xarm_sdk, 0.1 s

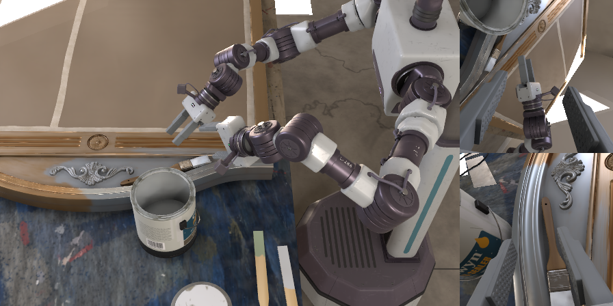R 707 95 166, 68 44 -59, 39 -90 -22, 48. L 593 286 370, 57 -54 -62, 42 -46 78, 66. Camera 571 1236 1462, -2 -64 -77, -100 1 2
right.set_servo_cartesian([706.6, 94.6, 165.8, -159.7, -50.8, 7.3])
right.set_gripper_position(391)
left.set_servo_cartesian([592.8, 285.5, 370.3, 128.3, -1.8, 44.8])
left.set_gripper_position(542)

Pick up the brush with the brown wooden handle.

right.set_servo_cartesian([729.5, 107.3, 138.5, -161.0, -49.9, 5.3])
left.set_servo_cartesian([625.2, 276.6, 358.2, 130.8, 4.9, 48.9])
